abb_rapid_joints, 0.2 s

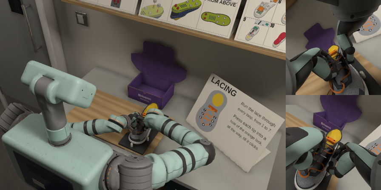R joints 63 40 -75 98 58 -64 108, 493 -31 93, -10 35 -93, 99 0 -11, 6, tips 15 27 91, 15 53 92, 5 36 62. L joints 31 16 -50 103 12 -88 101, 488 8 100, 35 -20 -92, -94 -14 -32, 0, tips 15 -33 90, 16 -45 92, 6 -37 52. Torso joints 358. Base. Camera -366 -492 1150, 66 37 -65, 49 -87 0
T_ROB_R: MoveAbsJ [62.6,39.7,-75.3,97.9,58.0,-64.4,108.0], vmax, fine, tool0;
T_ROB_R: g_MoveTo 5.6;
T_ROB_R: Set_thumb [14.8,26.6,90.6];
T_ROB_R: Set_index [14.7,53.0,91.9];
T_ROB_R: Set_middle [5.3,36.5,62.2];
T_ROB_L: MoveAbsJ [31.3,16.4,-49.7,103.2,11.5,-88.5,101.0], vmax, fine, tool0;
T_ROB_L: g_MoveTo 0.0;
T_ROB_L: Set_thumb [14.9,-32.6,90.2];
T_ROB_L: Set_index [16.2,-44.9,91.8];
T_ROB_L: Set_middle [5.8,-37.4,52.4];
Set_torso [358.2];
Set_base [0.0,0.0,0.0];

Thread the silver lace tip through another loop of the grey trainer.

T_ROB_R: Set_thumb [14.8,26.7,90.7];
T_ROB_R: Set_index [14.6,53.0,92.3];
T_ROB_R: Set_middle [5.3,36.5,62.3];
T_ROB_L: MoveAbsJ [31.5,16.5,-49.9,103.0,11.7,-87.7,100.7], vmax, fine, tool0;
T_ROB_L: Set_thumb [15.2,-37.5,87.2];
T_ROB_L: Set_index [16.8,-40.8,89.3];
T_ROB_L: Set_middle [5.8,-37.5,52.3];
Set_base [0.0,-0.1,0.0];
